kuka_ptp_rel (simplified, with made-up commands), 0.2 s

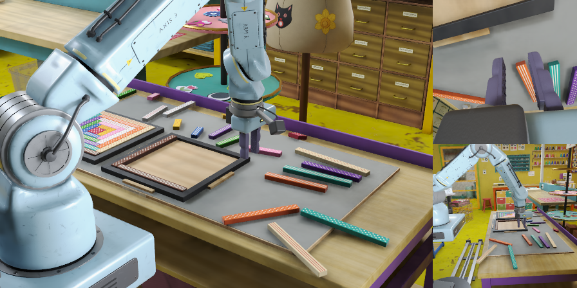R joints 19 50 26 105 -46 39 -69, 569 -12 781, 0 0 -100, 100 -4 0, 25. Torso joints 476. Base. Camera -446 -706 1352, 73 55 -41, 60 -80 -1

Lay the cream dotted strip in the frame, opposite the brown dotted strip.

PTP_REL {A1 2.31, A2 3.38, A3 0.67, A4 -8.59, A5 0.03, A6 6.04, A7 -7.46}
